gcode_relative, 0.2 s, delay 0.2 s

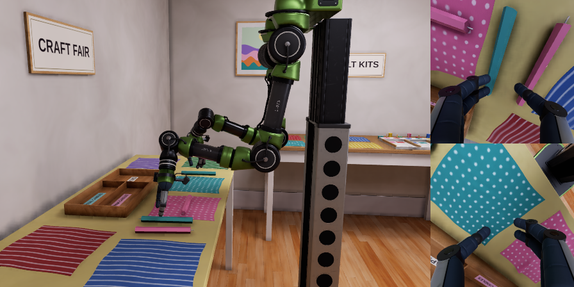R 437 -190 923, 0 0 -100, -77 64 0, 39, tips 0 -29 145, 12 28 146, -12 28 146. L 506 249 866, 18 -9 -98, -22 97 -13, 40, tips 0 29 146, 12 -28 147, -12 -28 147. Base. Camera 232 1443 1326, 7 -98 -18, -100 -7 1

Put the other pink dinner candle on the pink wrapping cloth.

T1 G91 G1 X0.0 Y0.0 Z0.0 A0.0 B0.0 C0.0 S40.2
T2 G91 G1 X-4.6 Y16.1 Z-8.9 A1.4 B2.7 C-2.1 S40.6
